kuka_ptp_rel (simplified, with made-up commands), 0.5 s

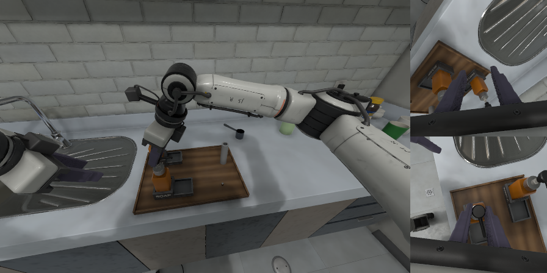R joints 94 17 -80 94 -92 77 13, 481 69 1054, 20 38 -90, 91 -42 2, 25. L joints 92 68 -72 133 -102 85 -158, 451 237 1074, 52 -10 -85, 60 75 28, 50. Torso joints 381. Base. Camera 155 -18 1365, 78 -17 -60, -21 -98 0

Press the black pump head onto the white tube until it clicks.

R: PTP_REL {A1 -0.38, A2 0.00, A3 -0.25, A4 0.06, A5 -0.37, A6 -0.35, A7 -0.02}
R: GRIP(50.4)
L: PTP_REL {A1 -0.06, A2 0.00, A3 -0.04, A4 -0.01, A5 -0.07, A6 -0.06, A7 -0.01}
